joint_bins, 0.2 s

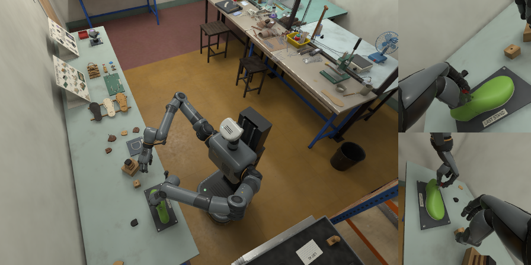R joints 109 111 -91 132 106 -47 12, 518 -246 970, 15 9 -98, 83 54 17, 42, tips 16 18 124, 26 76 125, 6 76 125, -13 40 67. L joints 119 48 -98 87 -86 59 -126, 579 -44 924, 0 0 -100, -98 22 0, 6, tips 17 -33 123, 24 -54 124, 6 -58 125, -14 -42 56. Torso joints 443. Base. Camera 635 426 2168, -36 -46 -81, -79 61 0

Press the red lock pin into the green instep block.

128 127 128 127 128 128 128 111 128 128 128 128 128 128 128 128 128 128 128 128 127 128 127 129 126 127 130 0 128 128 128 128 128 128 128 128 127 128 128 128 128 128 128 128
